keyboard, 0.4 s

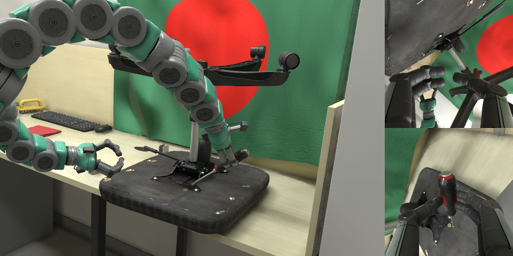R 139 372 1157, 41 75 53, 9 54 -84, 21, tips 0 -19 145, 12 21 147, -12 18 145. L -193 435 1261, 89 13 44, -27 -63 73, 12, tips 0 15 129, 12 -14 130, -12 -14 130. Camera 591, 2 25 97, 100 -7 0

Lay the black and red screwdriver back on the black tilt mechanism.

R> d1 f28 w27 i1 j12 x16
